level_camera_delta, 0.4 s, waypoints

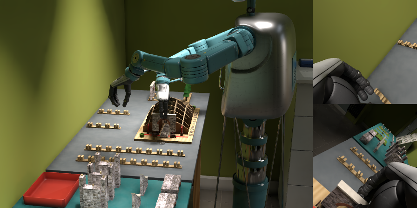R 33 710 2004, 0 100 -2, -17 -2 -99, 5, tips 16 35 124, 24 55 126, 7 55 125. L -149 615 1880, 0 100 0, 94 0 -35, 14, tips 15 -32 124, 24 -62 125, 7 -61 126. Base. Camera 817, 0 31 95, 100 0 0

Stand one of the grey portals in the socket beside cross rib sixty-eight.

R500507500500499501495t502516495i498492497m499493496 L500500500500500500501t500500500i500500500m500500500 B500500500
